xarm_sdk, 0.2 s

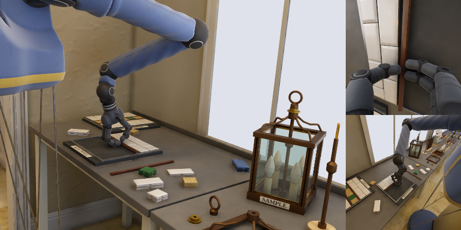R 562 -88 29, 32 -7 -94, -89 32 -33, 8, tips 0 -17 159, 15 14 161, -15 14 161. Base. Camera -726 -1179 553, 83 52 -22, 54 -84 6
arm.set_servo_cartesian([561.6, -87.7, 28.8, -160.8, 2.1, -108.9])
arm.set_gripper_position(44)
arm.move_thumb(0.0, -16.8, 158.6)
arm.move_index(15.2, 13.6, 160.8)
arm.move_middle(-15.2, 13.7, 160.6)
base.move(0.0, 0.0, 0.0)

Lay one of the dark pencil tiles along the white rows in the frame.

arm.set_servo_cartesian([560.4, -89.4, 26.4, -161.1, 0.6, -108.9])
arm.set_gripper_position(0)
arm.move_thumb(0.0, -9.4, 154.4)
arm.move_index(15.2, 7.4, 157.4)
arm.move_middle(-15.2, 8.5, 158.1)
